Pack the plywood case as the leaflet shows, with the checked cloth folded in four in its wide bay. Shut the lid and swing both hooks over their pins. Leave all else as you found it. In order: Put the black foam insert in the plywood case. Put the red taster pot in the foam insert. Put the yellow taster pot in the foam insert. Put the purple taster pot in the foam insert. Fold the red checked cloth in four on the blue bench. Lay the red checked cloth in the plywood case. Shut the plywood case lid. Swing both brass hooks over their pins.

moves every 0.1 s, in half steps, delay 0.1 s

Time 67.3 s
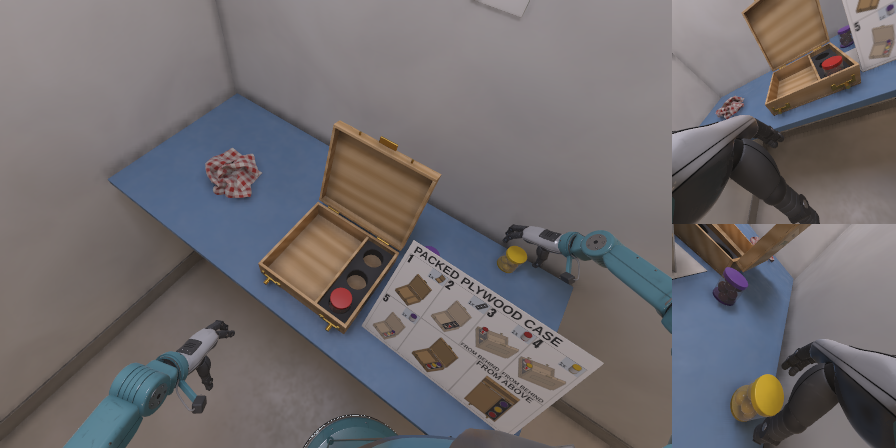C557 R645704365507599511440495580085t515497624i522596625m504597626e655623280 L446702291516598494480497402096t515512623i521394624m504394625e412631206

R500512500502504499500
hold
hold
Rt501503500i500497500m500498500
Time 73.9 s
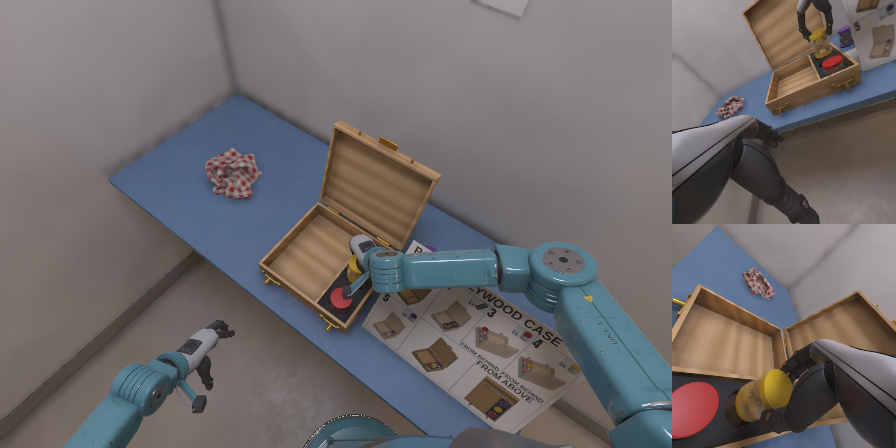C557 R527690347510599508471495595049t515513624i522578625m504575625e599621308 L446702291516598494480497402096t515512623i521394624m504394625e412631206

R500502500
hold
hold
R501524502
R501548502
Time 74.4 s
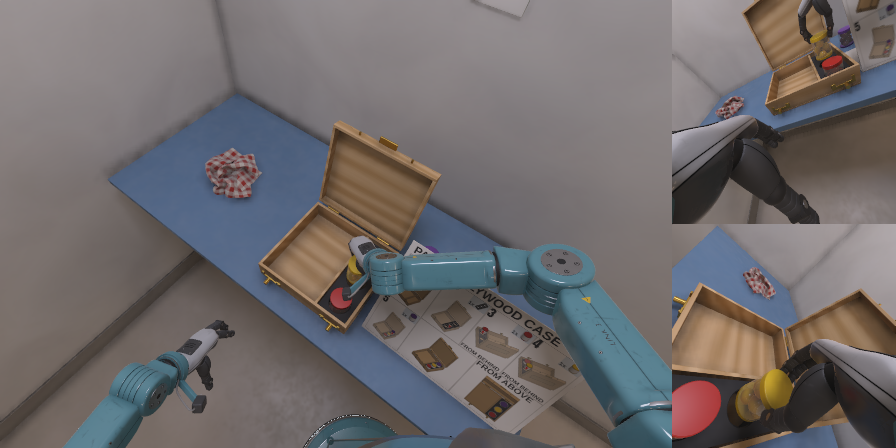C557 R527691347510599509471494595049t515513624i522578625m504575625e599622307 L446702291516598494480497402096t515512623i521394624m504394625e412631206

R500556500
R500546500
R499544498
R500540500e488516493
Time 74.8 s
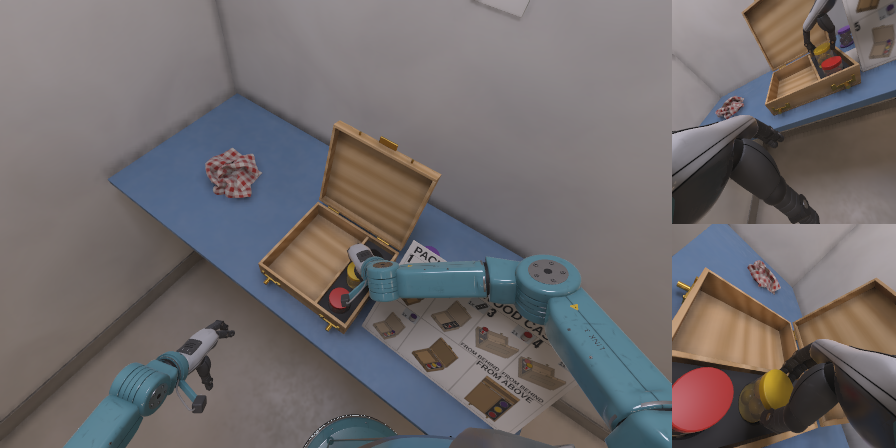C557 R528702347510599509471495595049t515513624i522578625m504575625e597627305 L446702291516598494480497402096t515512623i521394624m504394625e412631206

R500526500
hold
hold
hold
hold
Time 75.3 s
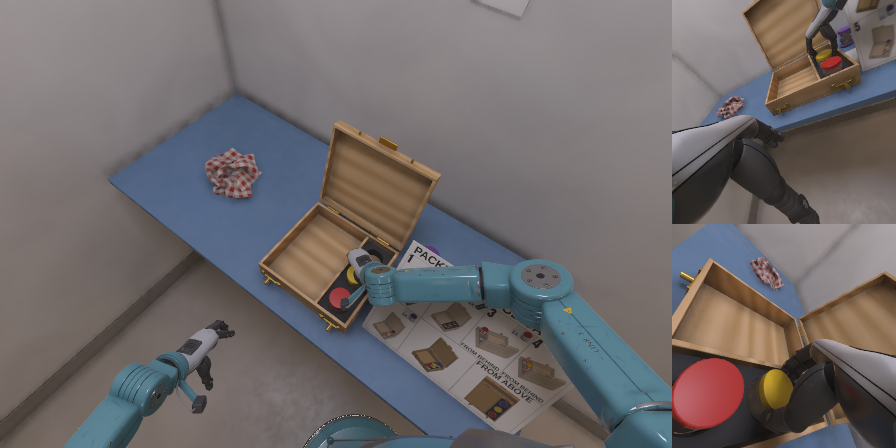C557 R528707347510599509471495595049t515513624i522578625m504575625e596630304 L446702291516598494480497402096t515512623i521394624m504394625e412631206

hold
Rt501511499i499493499m500496499
Rt499500500i500499500m500499500
Rt500499500i500501500m500501500
Rt500499500i500502500m500502500
Rt500499500i500503500m500503500
Rt500498500i500503500m500503500
